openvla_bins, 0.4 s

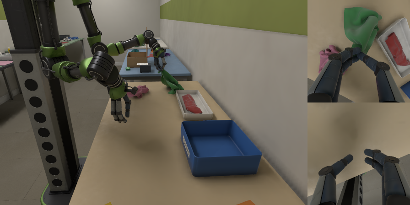R -119 57 791, 14 92 37, -35 40 -85, 26, tips 0 -22 145, 12 21 146, -12 21 147. L 54 -239 1391, 18 89 41, 73 16 -66, 0, tips 0 4 145, 12 -4 146, -12 -5 146. Base. Camera 524, 0 -91 -40

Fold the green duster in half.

128 128 128 128 128 128 53 128 128 128 128 128 128 128 128 128 137 69 94 135 162 115 0 128 128 128 128 128 128 128 128 128 128 128 128
